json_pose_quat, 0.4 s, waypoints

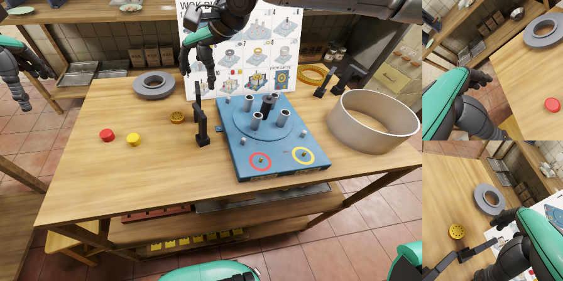R 572 -59 160, -1 1 -100, 81 58 0, 81, tips 15 -1 124, 24 95 126, 6 95 125, -10 40 66, -21 40 59. L 542 298 179, 0 0 -100, -100 -2 0, 96, tips 15 12 123, 21 -106 124, 4 -106 125, -13 -107 122, -28 -104 102. Base. Head -10 42. Camera 147 -14 425, 62 -13 -78, -17 -99 3
{"right": {"position": [0.572, -0.059, 0.160], "rotation": [0.004, -0.456, -0.890, -0.002], "gripper": 0.081, "thumb": [0.015, -0.001, 0.124], "index": [0.024, 0.095, 0.126], "middle": [0.006, 0.095, 0.125], "ring": [-0.010, 0.040, 0.066], "little": [-0.021, 0.040, 0.059]}, "left": {"position": [0.542, 0.298, 0.179], "rotation": [0.001, 0.712, -0.702, 0.000], "gripper": 0.096, "thumb": [0.015, 0.012, 0.123], "index": [0.021, -0.106, 0.124], "middle": [0.004, -0.106, 0.125], "ring": [-0.013, -0.107, 0.122], "little": [-0.028, -0.104, 0.102]}, "base": [0.000, 0.000, 0.000], "head": [-0.171, 0.741]}

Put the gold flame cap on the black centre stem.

{"right": {"position": [0.588, 0.008, 0.116], "rotation": [0.007, -0.336, -0.942, -0.002], "little": [-0.021, 0.039, 0.060]}, "left": {"position": [0.542, 0.298, 0.178]}}
